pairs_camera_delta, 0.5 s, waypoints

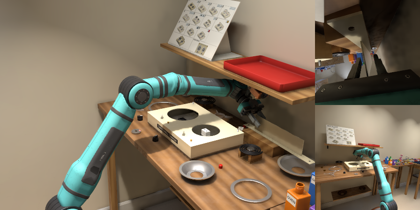R 473 85 1723, 39 73 -56, 90 -17 41, 36. Base. Camera 826, -1 -93 -38

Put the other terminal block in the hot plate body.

position x=-46 y=-21 z=+68 rotation rx=+4.0 ry=-5.9 rz=-1.0 | base forward=+0 left=+0 turn_left=+0.0
